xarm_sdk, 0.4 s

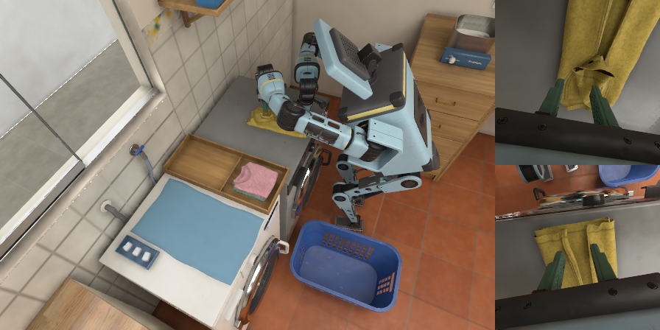R 368 26 906, 0 4 -100, 6 100 4, 40. L 574 -20 920, 0 2 -100, 6 100 2, 40. Base. Camera 244 1070 2023, 24 -53 -82, -95 -28 -10
right.set_servo_cartesian([368.4, 25.6, 906.1, 177.9, -0.3, 176.5])
right.set_gripper_position(306)
left.set_servo_cartesian([573.6, -20.4, 919.5, 178.9, 0.2, 176.5])
left.set_gripper_position(313)
base.move(0.0, 0.0, 0.0)

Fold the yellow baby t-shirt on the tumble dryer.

right.set_servo_cartesian([371.4, 17.7, 927.6, 180.2, -0.6, 176.5])
left.set_servo_cartesian([574.9, -15.0, 943.2, 180.1, 0.1, 176.5])
base.move(0.0, -0.2, 0.0)
